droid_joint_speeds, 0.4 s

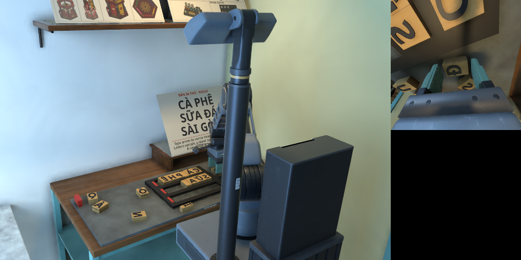R joints 23 38 99 0 43 -105, 500 -190 48, 0 -1 -100, 99 -14 0, 60. Torso joints 489. Base. Camera -711 695 790, 79 -50 -35, -52 -85 4

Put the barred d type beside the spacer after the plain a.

[0.00, 0.04, 0.00, 0.00, -0.04, 0.00, 0.57, 0.000, 0.000, 0.000, 0.000]
